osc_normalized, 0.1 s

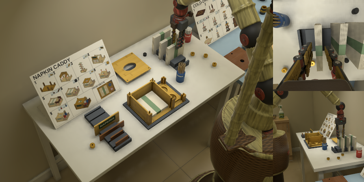R 691 72 141, 1 0 -100, 96 29 1, 34. Base. Camera -622 863 1447, 61 -25 -75, -38 -92 0

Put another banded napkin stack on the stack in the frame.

[0.007, 0.003, 0.002, 0.000, 0.000, 0.000, 1.00, 0.000, 0.000, 0.000]
